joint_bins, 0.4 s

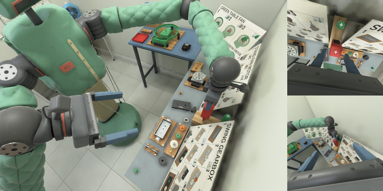R joints 59 34 -27 123 -100 79 6, 695 -62 524, 38 80 -48, 90 -43 0, 110. L joints 87 48 -85 99 -92 93 59, 818 261 249, 0 0 -100, 14 -99 0, 58. Torso joints 705. Camera 880 -112 824, -49 32 -81, 73 65 -18

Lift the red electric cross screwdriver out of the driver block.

128 128 128 128 128 128 128 255 119 127 125 126 121 120 127 134 128
